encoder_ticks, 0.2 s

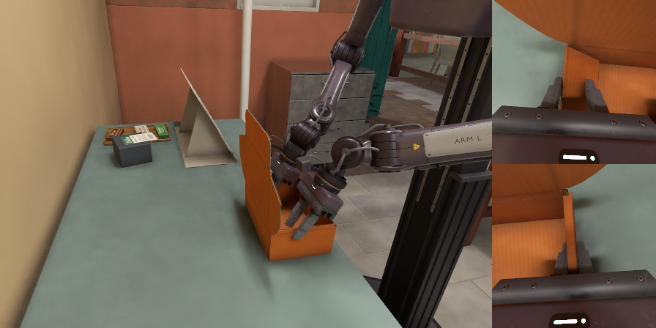R joints 2 23 -55 80 15 -46 48, 417 -109 806, 49 -1 -87, -2 -100 0, 10. L joints 2 29 -55 91 13 -52 49, 421 112 856, 50 0 -87, -1 -100 0, 36. Torso joints 945. Base. Camera 694 659 1314, -24 -86 -45, -97 25 4
2073,2309,1422,2956,2216,1525,2596,10,2075,2381,1417,3088,2194,1459,2607,36,945,0,0,2048

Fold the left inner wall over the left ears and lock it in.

2076,2307,1410,2938,2232,1548,2594,9,2075,2374,1420,3063,2185,1479,2610,14,944,0,0,2048
